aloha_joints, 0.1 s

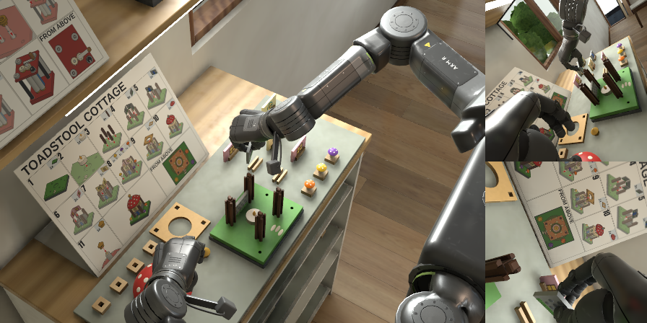R joints 98 29 -105 104 48 -77 57, 537 -121 969, 13 -40 -91, 95 31 0, 2, tips 15 38 124, 24 55 126, 7 55 125, -10 41 58, -21 41 53. L joints 84 78 -80 109 127 -49 -48, 428 253 1042, 13 -28 -95, -40 86 -31, 30, tips 14 -24 124, 24 -69 125, 6 -69 125, -10 -40 66, -21 -39 59. Torso joints 310. Base. Camera 41 686 2014, 35 -55 -76, -84 -54 0
[1.468, 1.369, -1.405, 1.904, 2.217, -0.862, -0.842, 0.31, 0.014, -0.024, 0.124, 0.024, -0.069, 0.125, 0.006, -0.069, 0.125, -0.010, -0.040, 0.066, -0.021, -0.039, 0.059, 1.709, 0.510, -1.827, 1.808, 0.836, -1.351, 1.001, 0.02, 0.015, 0.038, 0.124, 0.024, 0.055, 0.126, 0.007, 0.055, 0.125, -0.010, 0.041, 0.058, -0.021, 0.041, 0.053, 0.310, 0.000, 0.000, 0.000]

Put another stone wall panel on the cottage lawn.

[1.469, 1.369, -1.404, 1.904, 2.218, -0.862, -0.841, 0.31, 0.015, -0.024, 0.124, 0.024, -0.069, 0.125, 0.006, -0.069, 0.125, -0.010, -0.040, 0.066, -0.021, -0.039, 0.059, 1.731, 0.504, -1.803, 1.817, 0.865, -1.265, 0.868, 0.00, 0.016, 0.045, 0.122, 0.023, 0.050, 0.124, 0.006, 0.052, 0.124, -0.010, 0.042, 0.057, -0.021, 0.040, 0.053, 0.310, 0.000, 0.000, 0.000]
